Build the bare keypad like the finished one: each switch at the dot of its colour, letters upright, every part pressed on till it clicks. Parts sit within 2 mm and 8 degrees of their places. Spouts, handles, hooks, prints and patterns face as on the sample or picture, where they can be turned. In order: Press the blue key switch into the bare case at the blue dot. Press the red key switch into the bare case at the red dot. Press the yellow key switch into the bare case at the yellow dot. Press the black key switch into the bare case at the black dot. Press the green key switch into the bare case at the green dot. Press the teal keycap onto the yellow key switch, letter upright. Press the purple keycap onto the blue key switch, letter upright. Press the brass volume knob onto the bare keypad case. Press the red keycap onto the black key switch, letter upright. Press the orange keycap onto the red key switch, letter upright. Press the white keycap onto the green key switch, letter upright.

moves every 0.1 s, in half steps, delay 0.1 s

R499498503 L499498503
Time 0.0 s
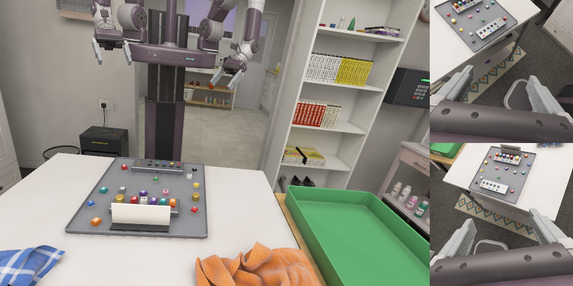C524 R409528473542573447419504442094e390419517 L510540494452573451430502572094e530430532

B503500498
B511500494
B523500489
R502502493 L502502493 B534500484
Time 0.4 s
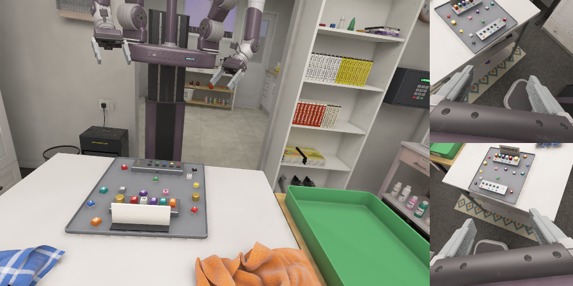C524 R409528473542573446418504443094e391418516 L510539492451573452431502572094e530430530

B544499479
B552499475
B558499471
B561499469
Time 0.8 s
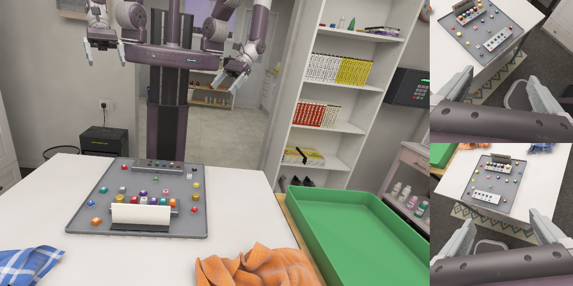C524 R408528455538573444415504448094e393419502 L511540468448573455436502577094e533431508

B563498469
B563498469
B561499470
B557499472
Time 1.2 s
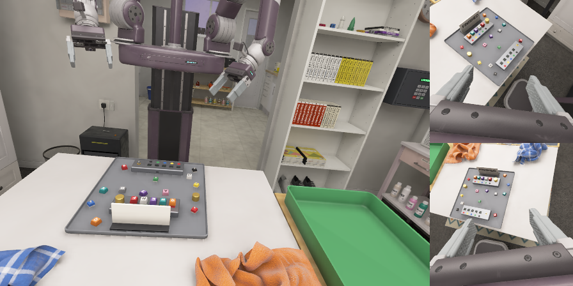C524 R405528433533573440410504456094e394419482 L509540436444573460443502582094e534430475

B550499475
B541500480
B531500485
B520500490
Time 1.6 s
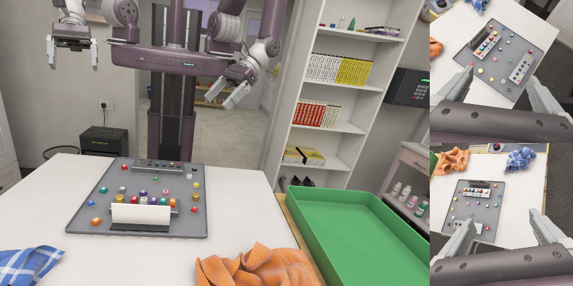C524 R402529416528574439407505462094e394418465 L505540412442573464449501586094e533430448

B509500495
hold
hold
hold
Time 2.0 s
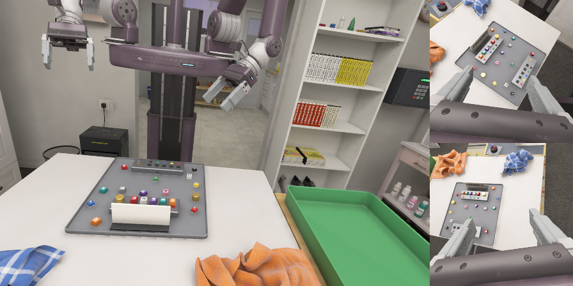C524 R401528414528573438407504464094e394418461 L504540409441573465450502587094e533430441

hold
hold
hold
hold
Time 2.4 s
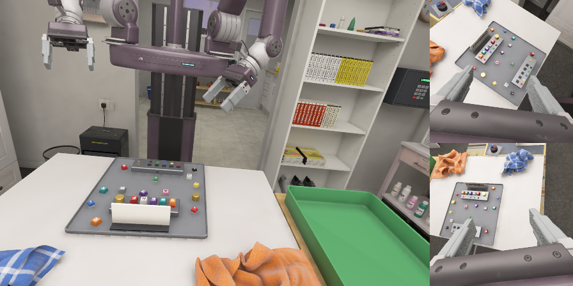C524 R401528414528573438407504464094e394419461 L504540409441573465450502587094e533430441

hold
hold
B501508500
B502523500
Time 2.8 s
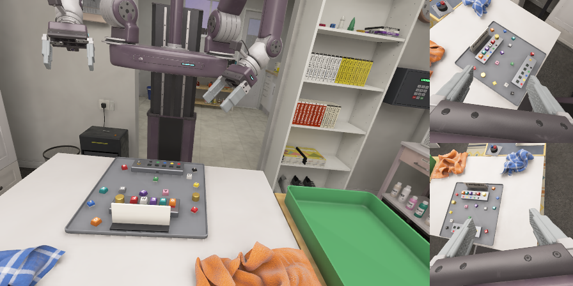C524 R401528414528573438407504464094e394419461 L504540409441573465450502587094e533430441

B504538501
B505546501
B505546501
B504537500
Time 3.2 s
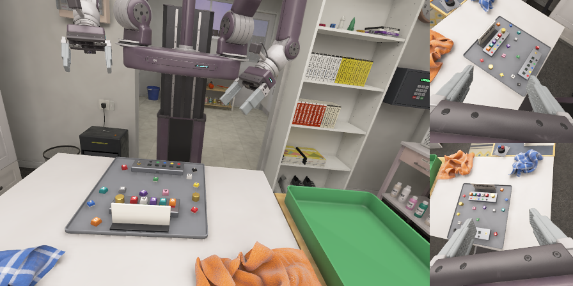C524 R418528414528573438407504463094e408418461 L521540408441573465450502587094e547431441

B502521500
hold
hold
hold
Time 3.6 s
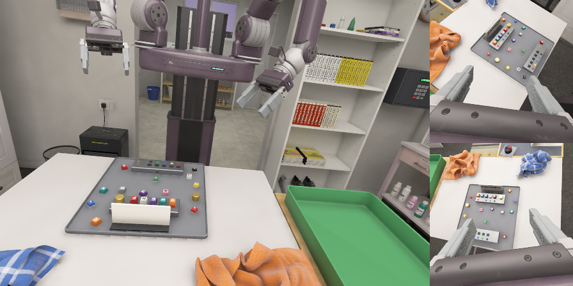C524 R426528413528573438407504464094e417419460 L529540408441573465450502587094e556430440

hold
hold
hold
hold
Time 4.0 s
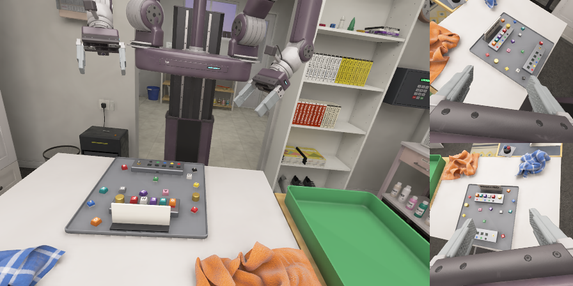C524 R425528413528573438407504463094e418418460 L528540408441573465450502587094e557430440

hold
hold
hold
R501512497500498500484
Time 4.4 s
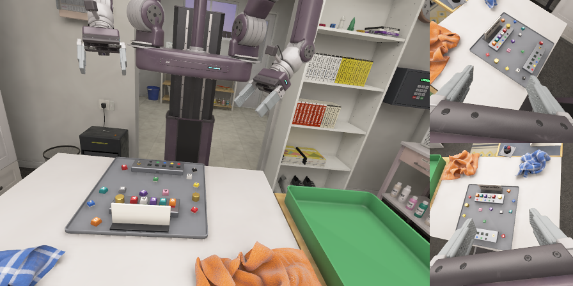C524 R425528413528573438407504464094e418419460 L528540408441573465450502587094e557430440

R505526492500496500467
R503546486500494500500
R502562480501494502484
R503576475499492503500
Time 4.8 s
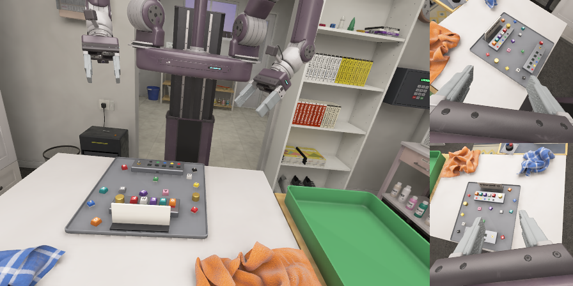C524 R426536411530574439408505460047e414424455 L528540408441573465450502587094e557430440

R504586472499490503484
R504590472499490503500
R505590474499490503500
R503588475499490503500
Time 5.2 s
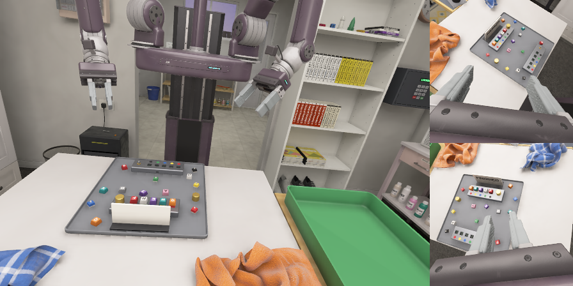C524 R427554404533574441411503454029e408441441 L528540408441573465450502587094e557430440

R503584475500490500500
R504572479500492500500
R502556485499494503500
R501534490
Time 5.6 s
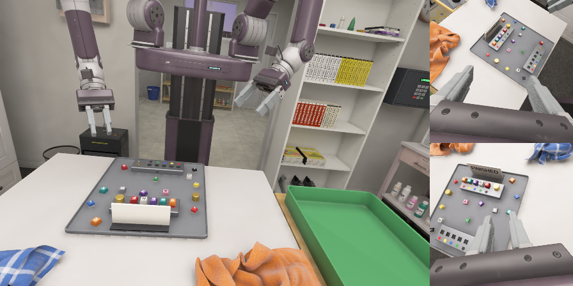C524 R428572399537574444415504448029e405458432 L528540408441573465450502587094e557430440

R501518494
R502508499500500500500
hold
hold
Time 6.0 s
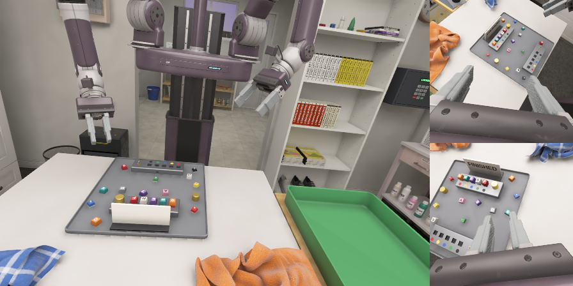C524 R428576397537574444415503447029e405464430 L528540408441573465450502587094e557430440

hold
hold
hold
R500496504
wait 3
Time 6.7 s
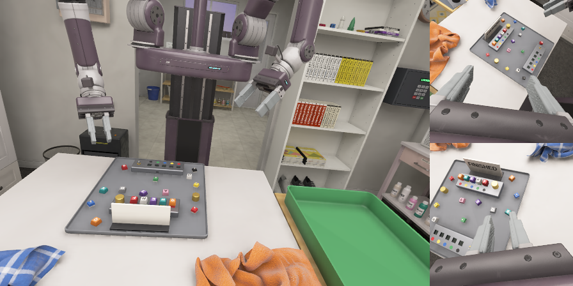C524 R428575398537574444415503447029e405464430 L528540408441573465450502587094e557430440

R503506489500496500500
R504516476500492500500
R506530461499486503500
R506540449499482503500
R508548436499478503500
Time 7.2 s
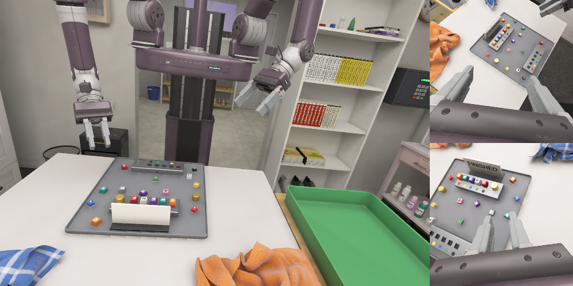C524 R429579393540574447419502442029e406467426 L528540408441573465450502587094e557430440

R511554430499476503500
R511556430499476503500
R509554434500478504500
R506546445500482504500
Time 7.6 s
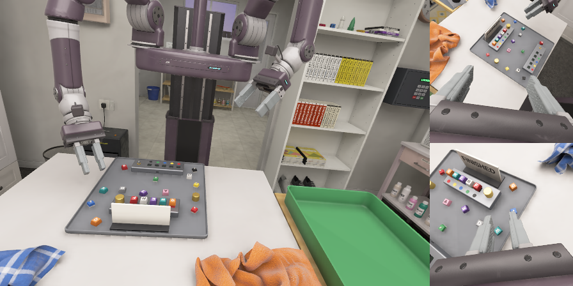C524 R431591378547575454430501429029e408479418 L528540408441573465450502587094e557430440

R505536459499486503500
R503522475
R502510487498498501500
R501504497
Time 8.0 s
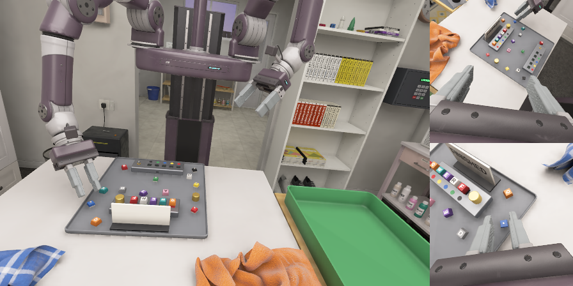C524 R432599368551576460437500422029e410489413 L528540408441573465450502587094e557430440

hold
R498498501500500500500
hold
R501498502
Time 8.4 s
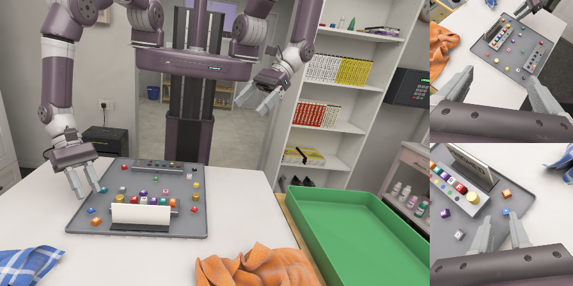C524 R432600368551576459438500422029e410490413 L528540408441573465450502587094e557430440

R501496502
R502482499500498500500
R506472494500496500500
R514486477499492498500
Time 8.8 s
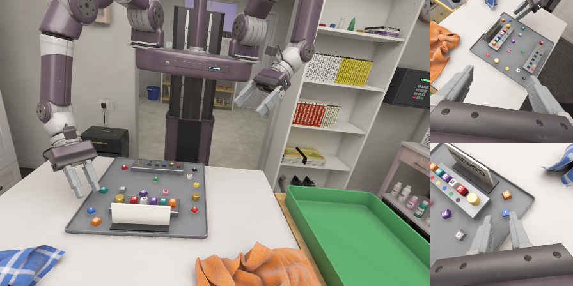C524 R432597367551576460438500421029e410489412 L528540408441573465450502587094e557430440

R521508466498488497500
R517518471
R509516485499496498500
R502508496
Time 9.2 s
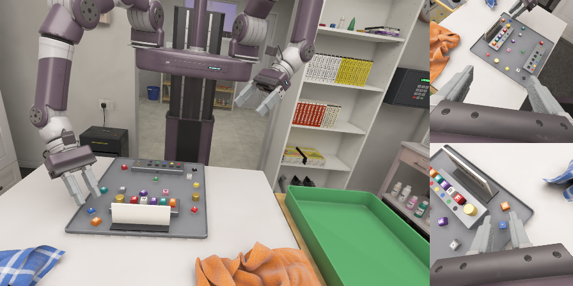C524 R436599361554575463443500418029e412492410 L528540408441573465450502587094e557430440

R501500502498500501500
hold
hold
R503506501
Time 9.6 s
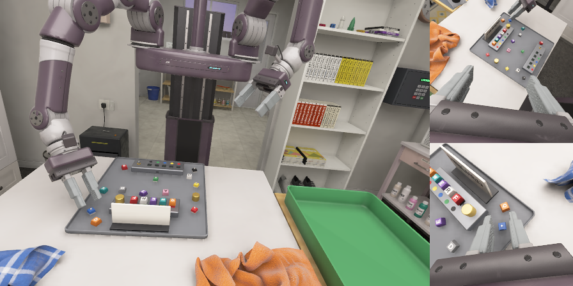C524 R436600361554575463444500417029e412493410 L528540408441573465450502587094e557430440

R507514500
R507518500
R506516501500502500500
R504514502
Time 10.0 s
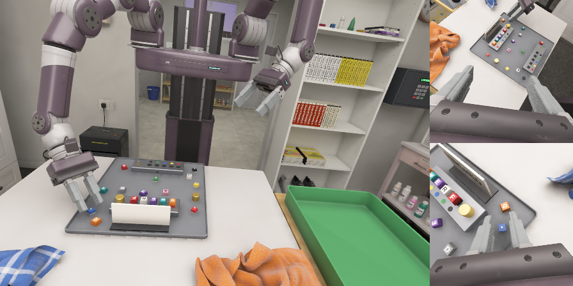C524 R437603361554575463443500417029e413496410 L528540408441573465450502587094e557430440

R501508502
R501504502
hold
hold
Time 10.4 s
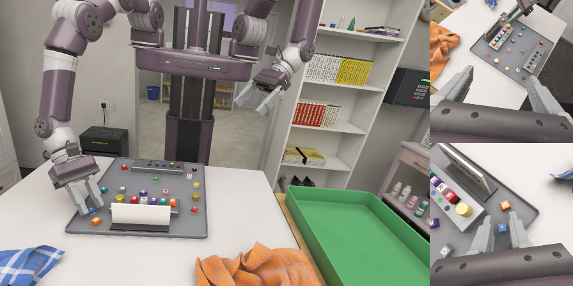C524 R438605361554575462443500418029e414499410 L528540408441573465450502587094e557430440

R499498503500500500471
hold
hold
hold
